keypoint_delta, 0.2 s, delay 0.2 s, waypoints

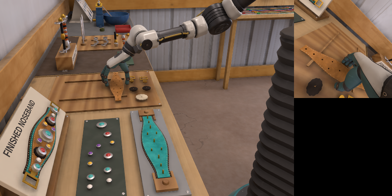R -132 479 1081, 0 100 0, -99 0 -14, 71, tips 15 4 124, 21 90 126, 4 90 125, -12 91 122, -27 92 108. Base. Camera 498, 0 46 89, 100 0 0

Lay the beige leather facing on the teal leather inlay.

R500504500491501498508500501t500504500i500498500m500497500r500495500l500494501 B500500500
